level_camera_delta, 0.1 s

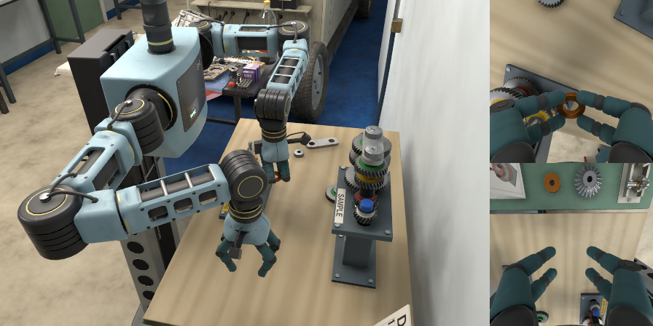R -23 661 556, 0 100 0, -97 0 24, 43, tips 19 -30 131, 19 29 131, -19 30 131, -19 -30 131. L 45 694 853, 1 100 0, 15 0 -99, 12, tips 19 14 109, 19 -15 109, -19 -16 109, -19 15 109. Base. Camera 828, -3 60 80, 100 5 0

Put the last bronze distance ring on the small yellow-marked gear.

R500500500t500500500i500500500m500500500r500500500 L481473515501449500488t500494496i500507495m500509494r500492495 B500500500
